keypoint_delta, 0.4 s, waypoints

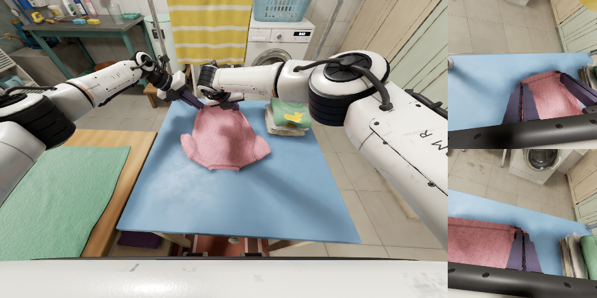R 52 402 545, 35 75 56, 93 -33 -14, 3. L -106 404 557, 58 77 27, 82 -56 -13, 4. Base. Head 0 52. Camera 1228, 0 79 61, 100 0 0

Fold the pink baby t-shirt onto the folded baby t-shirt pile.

R538491505464516488457525492 L518491494472519511460516512 B500500500
